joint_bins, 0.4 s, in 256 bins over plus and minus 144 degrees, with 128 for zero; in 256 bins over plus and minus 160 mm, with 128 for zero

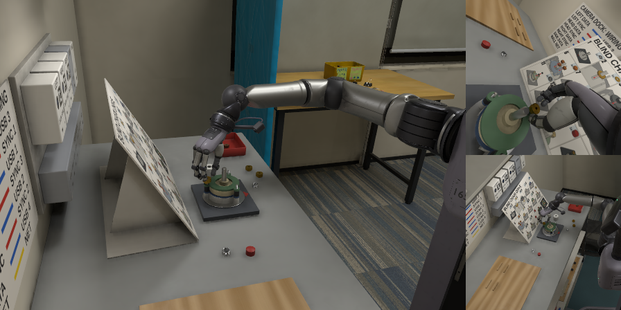R joints 100 100 81 92 -69 -53 -33, 440 -464 85, 11 4 -99, 95 30 11, 26, tips 13 20 104, 20 58 105, 5 59 105, -8 33 55. Torso joints 659. Base. Camera 872 263 546, -51 -74 -43, -83 56 4

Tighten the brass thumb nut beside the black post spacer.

127 111 124 99 146 100 87 84 128 128 128 128 128 128 128 128 128 128 128 128 128 128 128 128
